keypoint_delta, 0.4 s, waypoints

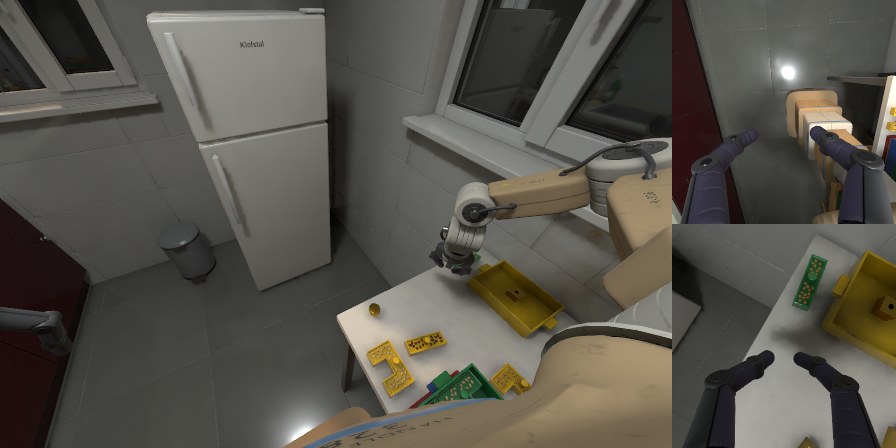R 334 578 427, 25 92 31, 81 -2 -59, 21, tips 0 -19 146, 0 19 146. L -380 312 94, 0 100 0, 90 0 44, 59, tips 0 38 146, 0 -38 146. Base. Head -26 43. Camera 1478, 0 68 73, 100 0 0

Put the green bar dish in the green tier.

R624533586502498506505500495i500501501 L500500500503501502495501498t500500500i500500500 B500500500
